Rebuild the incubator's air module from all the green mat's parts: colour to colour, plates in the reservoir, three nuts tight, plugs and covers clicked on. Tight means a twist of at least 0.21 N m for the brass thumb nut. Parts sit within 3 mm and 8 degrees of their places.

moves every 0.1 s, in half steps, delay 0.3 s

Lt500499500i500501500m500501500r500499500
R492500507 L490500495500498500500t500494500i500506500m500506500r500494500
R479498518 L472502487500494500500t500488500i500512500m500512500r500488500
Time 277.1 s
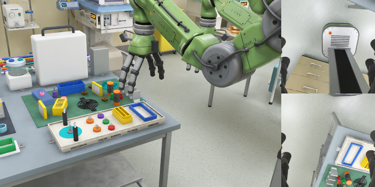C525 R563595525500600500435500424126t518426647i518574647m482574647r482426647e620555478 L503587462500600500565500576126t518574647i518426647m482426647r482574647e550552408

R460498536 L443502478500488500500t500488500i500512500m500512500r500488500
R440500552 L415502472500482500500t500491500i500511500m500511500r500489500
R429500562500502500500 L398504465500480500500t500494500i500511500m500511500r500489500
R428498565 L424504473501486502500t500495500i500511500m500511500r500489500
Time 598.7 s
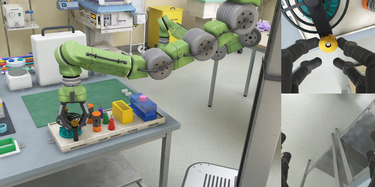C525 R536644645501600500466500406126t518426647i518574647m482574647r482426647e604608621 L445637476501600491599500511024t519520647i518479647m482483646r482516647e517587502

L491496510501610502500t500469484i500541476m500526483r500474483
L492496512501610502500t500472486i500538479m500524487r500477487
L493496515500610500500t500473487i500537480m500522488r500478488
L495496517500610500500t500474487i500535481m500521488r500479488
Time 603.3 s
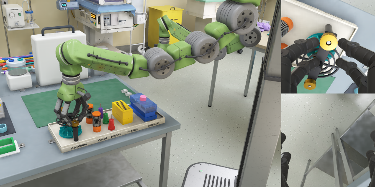C525 R536644645501600500466500406126t518426647i518574647m482574647r482426647e604608621 L441635482493600504444500417028t518522647i518478647m482479646r482521646e518586501

L508498486500390500500
L510496488501390502500
L513496489501390502500
L514498493500390500500
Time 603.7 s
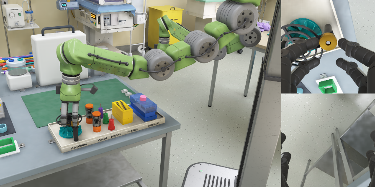C525 R536644645501600500466500406126t518426647i518574647m482574647r482426647e604608621 L440635479492600497525500403028t518522647i518478647m482479646r482522646e519588502

L516502496500390500500
L518506497500390500500
L518506502500390500500
L517506505500396500500
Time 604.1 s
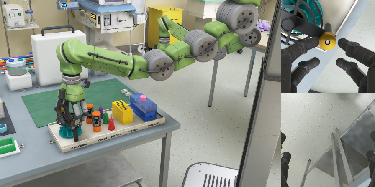C525 R536644645501600500466500406126t518426647i518574647m482574647r482426647e604608621 L442635476496600492589500454028t518522647i518478647m482479646r482522646e518588502

L512502504501436502500
L507498502501478502500
hold
hold
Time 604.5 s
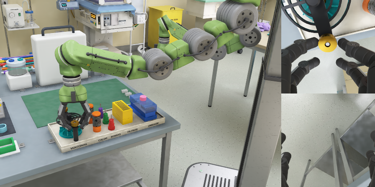C525 R536644645501600500466500406126t518426647i518574647m482574647r482426647e604608621 L446637476503600492594500533028t518522647i518478647m482479646r482522646e517587502

L500496500499506498500t500497500i500503500m500502500r500498500
L500496500499512498500t500495500i500506500m500504500r500496500
L498496501500530500500t500495500m500504500
L496498500500554500500t500501500i500501500m500504501r500496501
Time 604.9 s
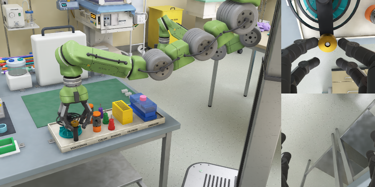C525 R536644645501600500466500406126t518426647i518574647m482574647r482426647e604608621 L446637476503600492591500542028t518522647i518478647m482479646r482522646e518588502

L491498499500580500500t500491497i500513496m500510497r500490497
L490498502500600500500t500475488i500535481m500531483r500469483
L489498504500608500500t500462478i500549465m500545467r500455467
L489498506500610500500t500466479i500547467m500534474r500466475
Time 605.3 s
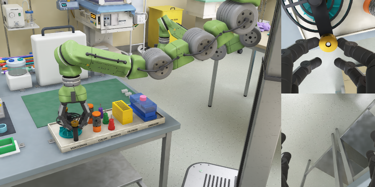C525 R536644645501600500466500406126t518426647i518574647m482574647r482426647e604608621 L445637476502600491598499520025t519520647i518479648m482482647r482518646e517587502

L491496510500610500500t500468482i500544472m500528481r500472482
L492496514500610500500t500470484i500542474m500526483r500474484
L495496515501610502500t500471485i500542475m500526484r500475485
L498496518500612500500i500541476m500525485
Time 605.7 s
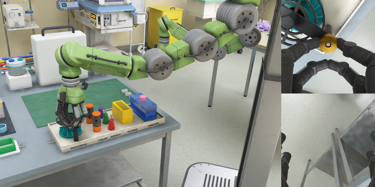C525 R536644644501600500466500406126t518426647i518574647m482574647r482426647e604608621 L442637476496600493583499444019t519517646i518482646m482495641r482505640e518587502

L502496516500612500500t499472486m500524485r500476485
L504496518500610500500i500539478m500523486r500477486
L508496516500610500500t499474487i500538479m500522487r500478487
L512496515500610500500t500474488i500537480m500521488r500479488e495494498
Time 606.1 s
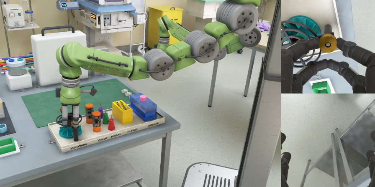C525 R536644644501600500466500406126t518426647i518574647m482574647r482426647e604608621 L440637479492600498514499401019t519517646i518482646m482495641r482505641e518587502

L513496512500610500500t500475488i500536481m500520488r500480489e495494498
L517496511500612500500m500520489r500481489
L518496508500612500500t500476489i500535482m500519489
L518496504499610498500t500477489i500534483m500518490r500482490
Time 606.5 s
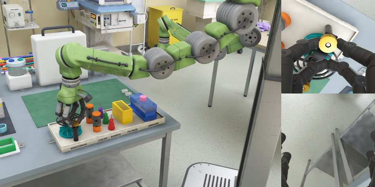C525 R536644645501600500466500406126t518426647i518574647m482574647r482426647e604608621 L441637483493600505435500424019t518517646i518482646m482495642r482505641e518586501

L520496501499610498500i500533483r500483490
L518496497500610500500
L517498494500610500500t500477490i500532484m500517491r500483491
L516496492500612500500t500478490
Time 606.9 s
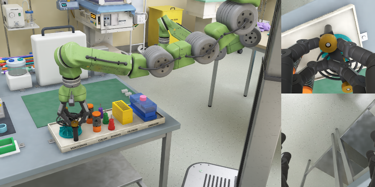C525 R536644645501600500466500406126t518426647i518574647m482574647r482426647e604608621 L444637484500600508400500497019t519517646i518482646m482495642r482505642e518584501

L513496489500612500500
L510498488500610500500r500484491
L508498486500610500500
L506498487500602500500
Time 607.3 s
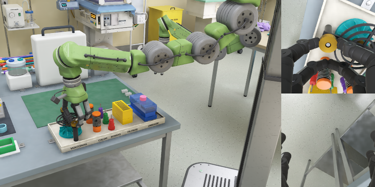C525 R536644645501600500466500406126t518426647i518574647m482574647r482426647e604608621 L447637483507600506431501573019t519517646i518482646m482495642r482505642e517579501

L504496492500564500500t499478491i501531485m500516491r500485492
L503496497500522500500
hold
Lt500479491i501530486m500515492
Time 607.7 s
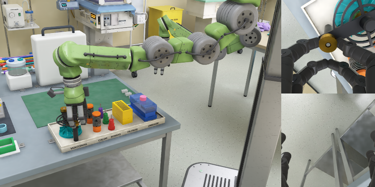C525 R536644645501600500466500406126t518426647i518574647m482574647r482426647e604608621 L449637480509600499506500600019t519517646i518482646m482495642r482505642e517575502

Lt500484494i501523491m500511495r500489495
L504496500498496501500t500495498i500508497m500504498r500496498
L505496502499490503500t500501500i500499500m500499500r500501500
L504492505501470502500t500501500r500501500
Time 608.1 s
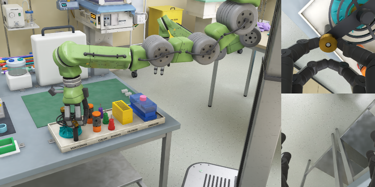C525 R536644645501600500466500406126t518426647i518574647m482574647r482426647e604608621 L448637480509600499516500599020t518518646i518482646m482495642r482505642e517575502

L503488509500446500500t500501500i500499500m500499500r500501500
L500488513500420500500t500501500i500498500m500498500r500502500
L497488516501400502500t500502499i500497500m500497500r500503500
L497492514500392500500i500498499
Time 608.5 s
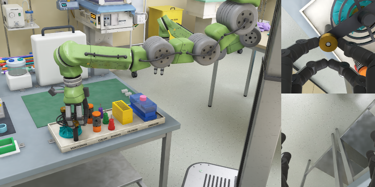C525 R536644645501600500466500406126t518426647i518574647m482574647r482426647e604608621 L449637480509600500505500600024t518520647i518480647m482493643r482507642e518576502

L494498513500390500500t500501499i500500499m500493501r500507501
L492498512501390502500t500499500i500501500m500491503r500509503
L491498510501388502500m500490503r500509503
L489498504500388500500m500493503r500507503
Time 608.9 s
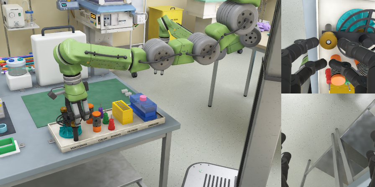C525 R536644645501600500466500406126t518426647i518574647m482574647r482426647e604608621 L448635483507600505439500579029t518522646i518478647m482491643r482510642e518578501

L488498502500390500500m500495501
L487496499500390500500m500497501r500503501
L488496496501390502500
L491498493501390502500
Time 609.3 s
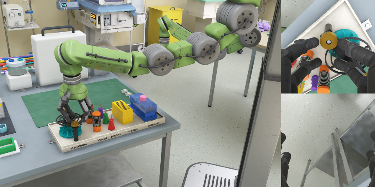C525 R536644645501600500466500406126t518426647i518574647m482574647r482426647e604608621 L445635484500600508400500507027t518522646i518478647m482481646r482519645e518583501

L494500489500388500500
L495496487500388500500
L498496488501390502500
L500498487501390502500
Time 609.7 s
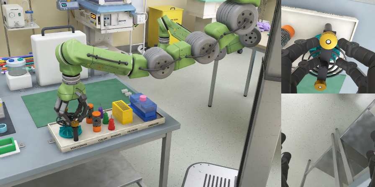C525 R536644645501600500466500406126t518426647i518574647m482574647r482426647e604608621 L441635483494600506428500431027t518522646i518478647m482478646r482521646e518586501

L503498486500390500500
L508496486500390500500
L510496488501388502500
L514498491500388500500
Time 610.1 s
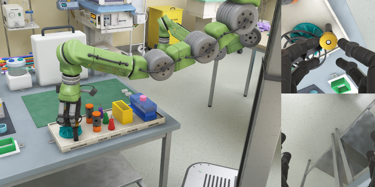C525 R536644645501600500466500406126t518426647i518574647m482574647r482426647e604608621 L440635480491600499504500400027t518522646i518478647m482478646r482521646e518588502

L516498492500388500500
L518498496500390500500
L518498497500390500500
L518500502501390502500
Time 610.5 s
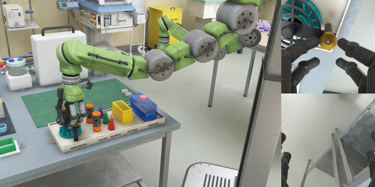C525 R536644645501600500466500406126t518426647i518574647m482574647r482426647e604608621 L442635477494600493577500437027t518522646i518478647m482478646r482522646e518588502

L517506505501390502500
L517506506500390500500
L516504509500396500500
L511504507500436500500
